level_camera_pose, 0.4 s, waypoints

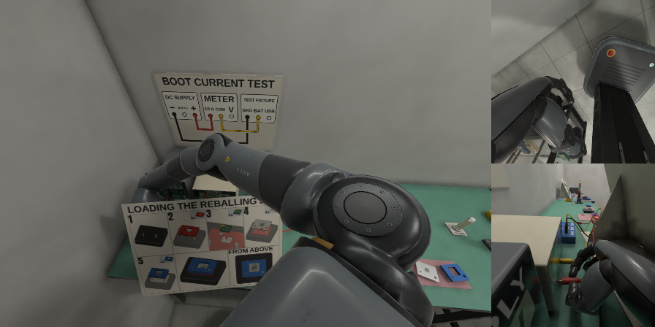R -170 635 394, 27 82 51, 92 -7 -38, 1, tips 16 31 108, 24 53 110, 6 45 64, -14 43 56. L -200 723 -197, 92 39 -4, 38 -85 36, 29, tips 17 -15 108, 27 -77 109, 6 -44 75, -13 -40 67. Base. Head -43 45. Camera 1447, 0 70 71, 100 0 0
R458659349527582551592493462001t500500500i500500500m500500500r500500500 L450681201592539496538415536029t500500500i500500500m500500500r500500500 B500500500 E500500

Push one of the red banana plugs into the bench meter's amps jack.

R458659350527582550592493462000t502504498i500495497m500500501r500500501 L450681201592540496539415536029r500501500 E501500
